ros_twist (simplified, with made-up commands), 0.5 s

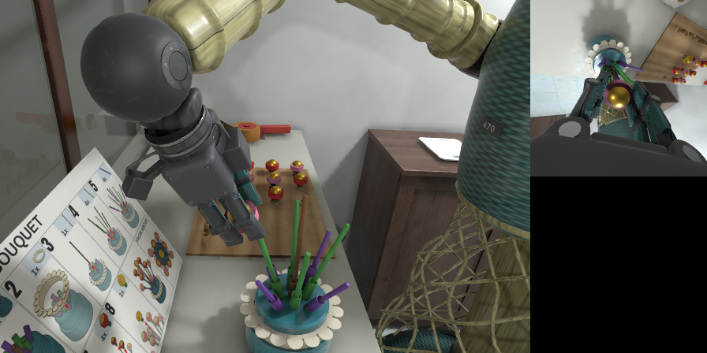R 722 211 1063, -43 -32 -84, -5 -93 37, 40. Base. Camera 778 611 1324, -18 -87 -45, -98 17 6

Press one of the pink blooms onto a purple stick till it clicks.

twist: {linear: {x: 0.025, y: 0.074, z: -0.082}, angular: {x: -0.02, y: 0.01, z: -0.01}}
gripper: {position: 0.030}
cmd_vel: {linear: {x: 0.000, y: 0.000}, angular: {z: 0.000}}
